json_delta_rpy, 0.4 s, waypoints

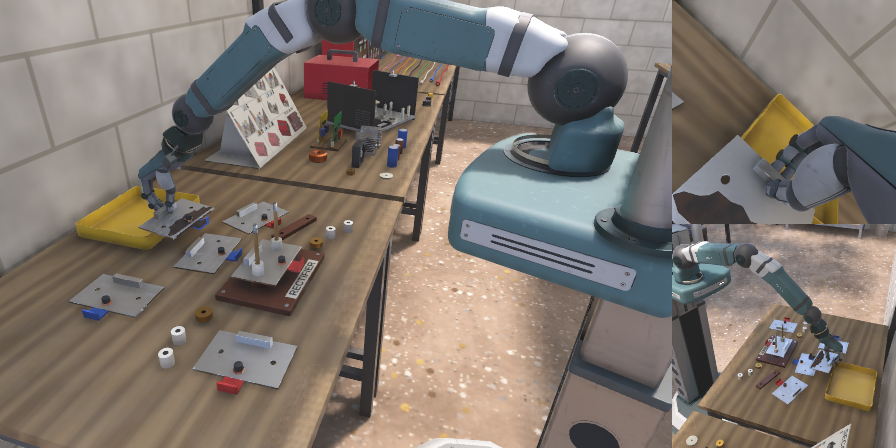R 775 149 84, -6 -5 -100, 97 23 -7, 7, tips 16 38 124, 24 60 124, 7 60 125. Base. Camera -27 687 552, 48 -73 -49, -83 -56 2

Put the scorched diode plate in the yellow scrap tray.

{"arm": {"position": {"x": -0.2, "y": 0.1, "z": 1.0}, "rotation": {"roll": -0.1, "pitch": 0.0, "yaw": -0.1}, "grip": 0.00, "thumb": {"thumb_x": 1.5, "thumb_y": 22.4, "thumb_z": -9.7}, "index": {"index_x": -1.7, "index_y": -7.9, "index_z": -1.9}, "middle": {"middle_x": -1.5, "middle_y": -10.1, "middle_z": -4.0}}, "base": {"forward": 18.3, "left": 0.0, "turn_left": 0.0}}
